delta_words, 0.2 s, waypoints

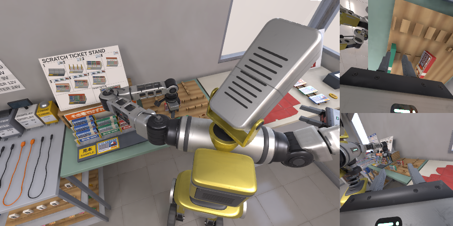R 559 557 474, -87 0 49, 49 0 87, 60. L -14 728 636, -1 100 2, -31 -2 95, 31. Base. Camera 852, -2 75 66, 100 3 0

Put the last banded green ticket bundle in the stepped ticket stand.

R right 0 tipaway 0 L right 46 down 9 away 5 tipnear 1 B499500500
